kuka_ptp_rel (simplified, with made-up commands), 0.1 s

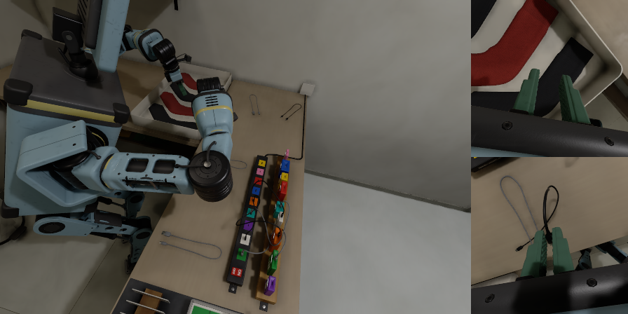R joints 128 39 -85 113 92 -102 -58, 473 -178 195, 11 -12 -99, -75 -66 -1, 9. L joints 123 57 -83 128 81 -90 -115, 465 230 170, 31 -2 -95, -10 -100 -1, 26. Torso joints 380. Base. Camera 221 -727 767, 36 58 -73, 89 -44 9

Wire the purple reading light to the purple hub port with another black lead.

R: PTP_REL {A1 1.36, A2 1.92, A3 1.09, A4 2.36, A5 -0.81, A6 -0.86, A7 -6.64}
R: GRIP(0.3)
